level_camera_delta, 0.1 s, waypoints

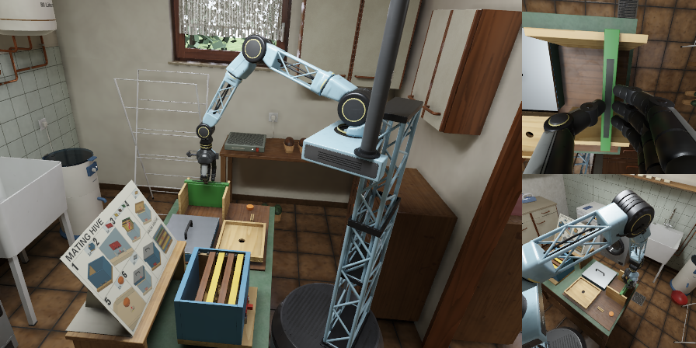R -247 823 1566, 0 100 0, 6 0 100, 10, tips 0 -18 175, 30 15 178, 0 15 178, -30 15 178. Camera 1012, 2 45 89, 100 -6 0

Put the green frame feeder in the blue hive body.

R500501500499500500497t500502501i500500500m500498500r500500500
